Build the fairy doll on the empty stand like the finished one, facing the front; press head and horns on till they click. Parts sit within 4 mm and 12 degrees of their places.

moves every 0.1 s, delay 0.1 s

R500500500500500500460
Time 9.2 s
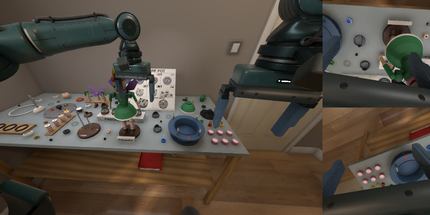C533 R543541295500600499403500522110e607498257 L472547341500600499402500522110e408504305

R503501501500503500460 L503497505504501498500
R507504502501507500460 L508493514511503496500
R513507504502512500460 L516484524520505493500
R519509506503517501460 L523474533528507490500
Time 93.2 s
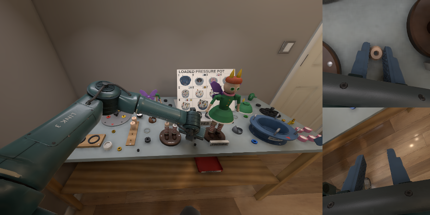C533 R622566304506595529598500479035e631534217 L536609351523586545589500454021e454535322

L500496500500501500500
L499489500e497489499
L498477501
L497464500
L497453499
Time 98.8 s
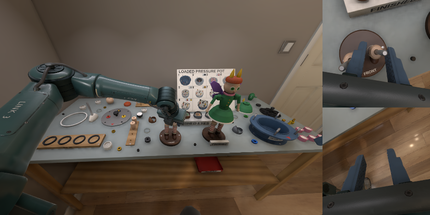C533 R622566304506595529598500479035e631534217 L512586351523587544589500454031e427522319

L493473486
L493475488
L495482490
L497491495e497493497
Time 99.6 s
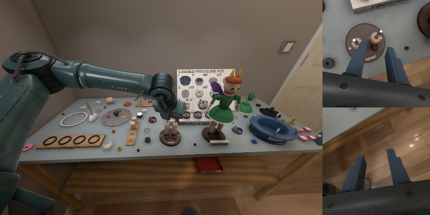C533 R622566304506595529598500479035e631534217 L509574345523587544589500454031e422515316

L474503505
L458505508
L434509515
L495500500500500499500 B500500500
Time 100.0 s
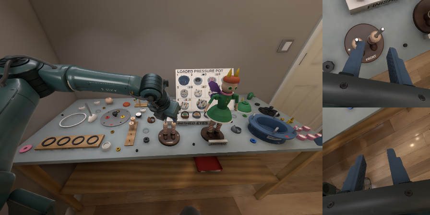C533 R622567304505595529598501479035e629534217 L506574345530586542585496447039e414518315

hold
L493501503500496502494
L493501503500495503500
hold
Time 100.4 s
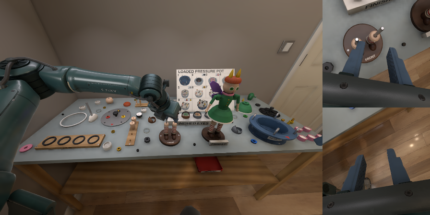C533 R622566304506595529598500479035e631534217 L507574344533585541584494446036e415519315

hold
L497500501
L498500501
L499500501
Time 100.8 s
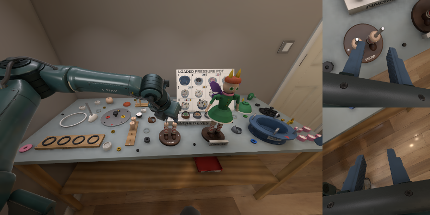C533 R622566304506595529598500479035e631534217 L507574344532585542584494447036e415519315

L498499500501499502500
L496495498502499504500
L494488495503499505500
L493481491
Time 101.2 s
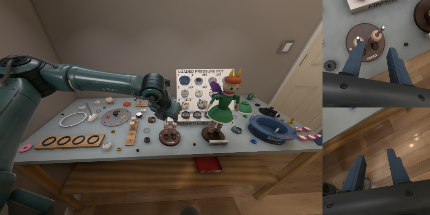C533 R622566304506595529598500479035e631534217 L506573344528586543585498447037e416518315

L494479489
L495482490e495488493
L496487493
hold
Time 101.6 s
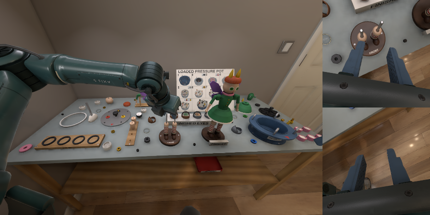C533 R622566304506595529598500479035e631534217 L504565340527585545585500448037e415513313

hold
hold
hold
L489503503500499501509
L476507508500498501500
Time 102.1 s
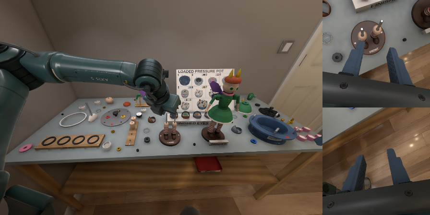C533 R622566304506595529598500479035e631534217 L503564339527585544585500448037e414512312

L461512512500498500500
L453516514500498500500
L448517516499498500500e457518478
L448518516499498501500
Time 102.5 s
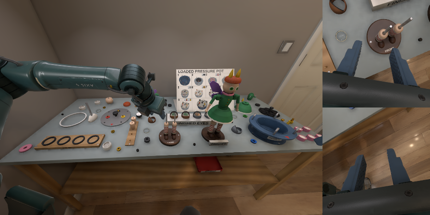C533 R622566304506595529598500479035e631534217 L489569344525586545587501450046e401517307

L448517516500498501500
L448518515500497501500
L448517516
L452518516500498500500
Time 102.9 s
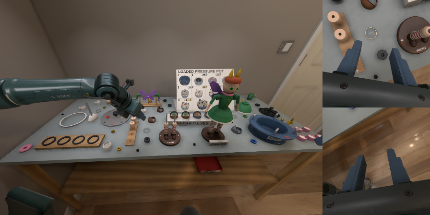C533 R622566304506595529598500479035e631534217 L467576350523586545588501453046e385526297

L462520516500498500500
L475523515
L489520512499499501500e499502500
L498515509e503499505
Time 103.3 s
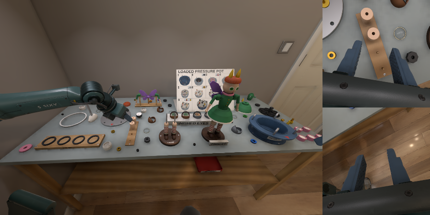C533 R622566304506595529598500479035e631534217 L451585356522586545589501455046e378533288

L502507505e504497505
Le500501501
hold
hold
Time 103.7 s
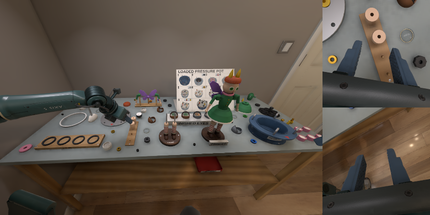C533 R622566304506595529598500479035e631534217 L451589358521587545589501455046e379533290

L504510504500501499500
L508520508
L509526511
L508525512
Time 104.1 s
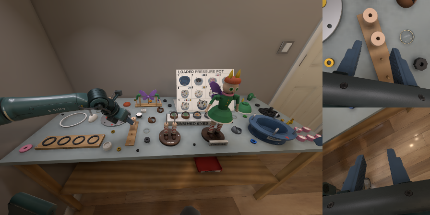C533 R622566304506595529598500479035e631534217 L452593360523587544589500454046e380534292

L506523511e511502513
L505519509
L503510506
hold
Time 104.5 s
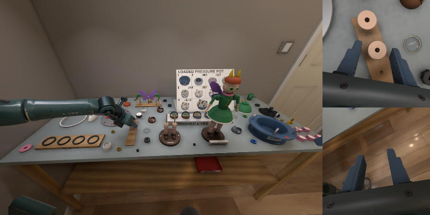C533 R622566304506595529598500479035e631534217 L455603364522587544589500454046e384535297

hold
hold
L500500500501501500460
L500500500501501500460
L500500500500500500460
